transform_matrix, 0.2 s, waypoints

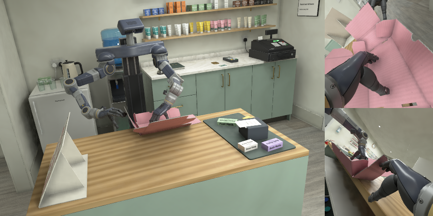R 592 -202 918, 52 60 -61, 40 47 79, 96, tips 15 -10 124, 21 108 123, 4 104 126, -13 104 122, -27 102 104. L 658 26 876, 2 -3 -100, -16 99 -3, 96, tips 15 11 122, 21 -104 125, 4 -104 126, -13 -105 122, -28 -103 103. Base. Camera 2133 -307 1555, -91 22 -35, 27 96 -8
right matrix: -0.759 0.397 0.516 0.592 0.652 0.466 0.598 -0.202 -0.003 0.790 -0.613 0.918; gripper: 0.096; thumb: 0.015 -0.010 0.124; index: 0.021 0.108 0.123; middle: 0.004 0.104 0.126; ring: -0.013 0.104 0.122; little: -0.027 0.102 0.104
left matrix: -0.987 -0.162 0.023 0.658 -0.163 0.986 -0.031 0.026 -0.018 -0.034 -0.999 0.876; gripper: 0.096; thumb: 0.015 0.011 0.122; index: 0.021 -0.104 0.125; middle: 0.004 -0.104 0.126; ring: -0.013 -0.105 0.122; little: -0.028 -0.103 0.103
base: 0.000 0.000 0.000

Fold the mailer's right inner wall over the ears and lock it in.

right matrix: -0.664 0.438 0.606 0.579 0.747 0.389 0.538 -0.217 0.000 0.810 -0.586 0.903; index: 0.021 0.111 0.122; middle: 0.004 0.105 0.125; ring: -0.012 0.105 0.122; little: -0.028 0.103 0.103
left matrix: -0.987 -0.159 0.012 0.657 -0.159 0.987 -0.029 0.027 -0.007 -0.030 -1.000 0.863; gripper: 0.085; thumb: 0.012 0.005 0.123; middle: 0.005 -0.102 0.127; ring: -0.013 -0.105 0.121
